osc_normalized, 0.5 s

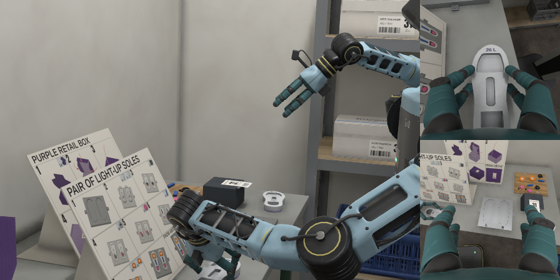R 370 -364 376, 71 -1 -70, -4 -100 -2, 112, tips 19 -66 131, 19 66 131, -19 66 131, -19 -66 131. L 500 -5 57, -22 -62 -75, -94 33 0, 49, tips 19 33 131, 19 -33 131, -19 -37 131, -19 37 131. Base. Camera 385 1260 592, 11 -98 -19, -99 -12 3

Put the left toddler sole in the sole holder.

[0.000, 0.000, 0.000, 0.000, 0.000, 0.000, -1.00, 0.000, 0.000, 0.000, 0.000, 0.000, 0.000, 0.000, 0.000, 0.000, 0.000, 0.000, 0.000, 0.007, 0.000, 0.082, 0.000, 0.000, 0.000, 0.10, 0.000, 0.000, 0.000, 0.000, 0.000, 0.000, 0.000, 0.025, -0.006, 0.000, -0.028, -0.007, 0.000, 0.000, 0.000]
